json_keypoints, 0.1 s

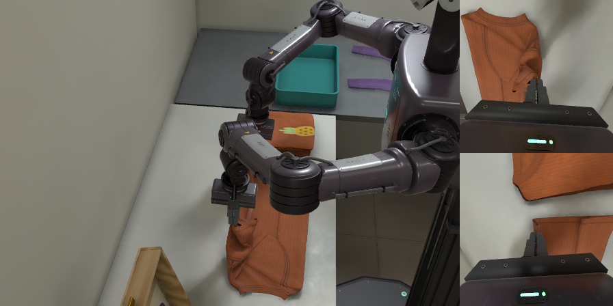R 499 -187 84, 12 0 -99, -99 -1 -12, 2. L 500 134 123, 4 0 -100, 100 2 4, 2. Base. Camera 328 1131 1245, 13 -74 -66, -99 -17 -1
{"right": {"points": [484.1, -187.9, 203.1, 509.3, -187.2, 85.2, 487.8, -187.5, 82.6]}, "left": {"points": [495.0, 133.9, 243.0, 510.6, 134.7, 123.5, 488.8, 134.2, 122.6]}, "base": [0.0, 0.0, 0.000]}

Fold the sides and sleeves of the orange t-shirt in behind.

{"right": {"points": [466.7, -187.1, 203.7, 496.9, -187.1, 87.2, 477.2, -187.4, 83.8]}, "left": {"points": [469.8, 132.2, 242.3, 490.5, 132.3, 123.7, 470.6, 131.8, 121.9]}, "base": [-0.1, 0.0, 0.000]}
